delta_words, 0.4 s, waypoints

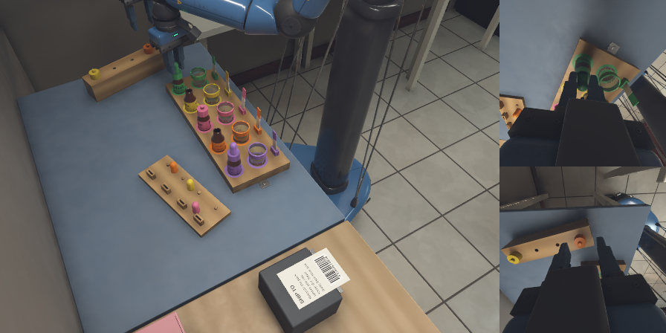R -313 647 1078, 0 100 0, 79 0 61, 46. L -204 682 915, 0 100 0, 72 0 70, 21. Base. Camera 792, 0 77 63, 100 0 0

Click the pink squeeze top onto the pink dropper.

R right 0 L up 4 open 14 B500500500
